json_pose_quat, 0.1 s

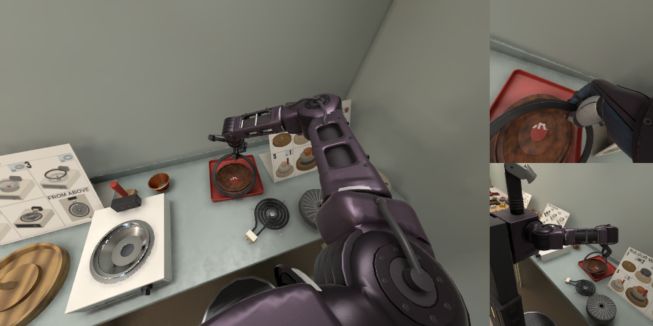R 566 -236 114, -18 15 -97, 75 -62 -23, 0, tips 12 37 103, 19 44 105, 5 43 104, -8 35 48, -18 35 43. Base. Head -29 49. Camera 120 -40 634, 58 -31 -75, -48 -88 0
{"arm": {"position": [0.566, -0.236, 0.114], "rotation": [0.107, -0.900, -0.420, 0.049], "gripper": 0.000, "thumb": [0.012, 0.037, 0.103], "index": [0.019, 0.044, 0.105], "middle": [0.005, 0.043, 0.104], "ring": [-0.008, 0.035, 0.048], "little": [-0.018, 0.035, 0.043]}, "base": [0.000, 0.000, 0.000], "head": [-0.500, 0.851]}

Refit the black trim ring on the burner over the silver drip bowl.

{"arm": {"position": [0.546, -0.218, 0.146], "rotation": [0.135, -0.896, -0.418, 0.064], "thumb": [0.014, 0.047, 0.099], "index": [0.018, 0.040, 0.103], "middle": [0.005, 0.040, 0.102], "ring": [-0.009, 0.036, 0.047]}, "head": [-0.499, 0.851]}
